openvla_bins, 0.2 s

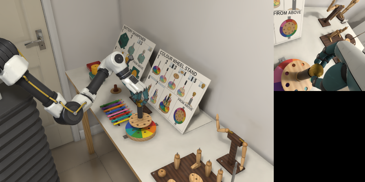R 10 47 1308, 4 83 55, 86 25 -45, 25, tips 15 28 124, 23 68 125, 6 68 125, -10 43 56, -22 42 51. Base. Camera 1746, -5 -83 -55

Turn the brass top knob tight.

128 127 129 128 128 128 27 125 124 129 129 131 129 128 131 128 128 128 128 128 128 128 128 128 128
